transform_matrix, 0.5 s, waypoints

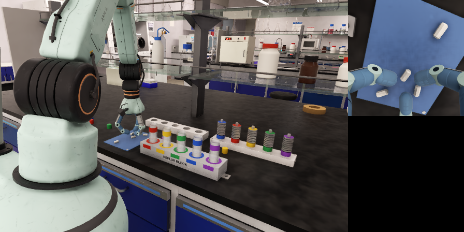R 351 181 843, 0 0 -100, 19 98 0, 26, tips 0 -21 133, 18 10 133, -18 10 132. Base. Camera -284 -437 1205, 79 53 -31, 56 -83 2
matrix: -0.982 0.189 0.003 0.351 0.189 0.982 0.001 0.181 -0.002 0.001 -1.000 0.843; gripper: 0.026; thumb: 0.000 -0.021 0.133; index: 0.018 0.010 0.133; middle: -0.018 0.010 0.132
base: 0.000 0.000 0.000

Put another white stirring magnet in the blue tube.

matrix: -0.983 0.182 0.003 0.352 0.182 0.983 0.001 0.180 -0.003 0.002 -1.000 0.822; thumb: 0.000 -0.022 0.133
